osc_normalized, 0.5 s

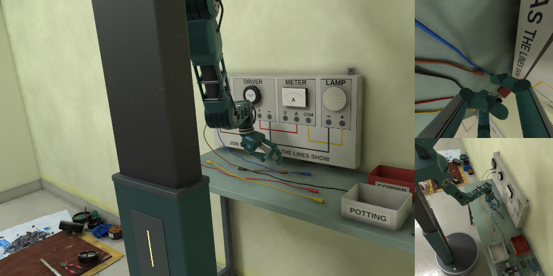R 489 19 888, 28 -67 -69, 27 -64 72, 33, tips 0 29 107, 19 11 152, -19 11 153. Base. Camera -645 -620 1357, 73 63 -26, 63 -77 -9

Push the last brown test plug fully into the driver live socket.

[0.008, -0.102, -0.191, 0.007, -0.004, -0.277, 0.56, 0.000, 0.000, 0.000, 0.000, 0.000, 0.000, 0.000, 0.000, 0.000, 0.000, 0.000, 0.000]
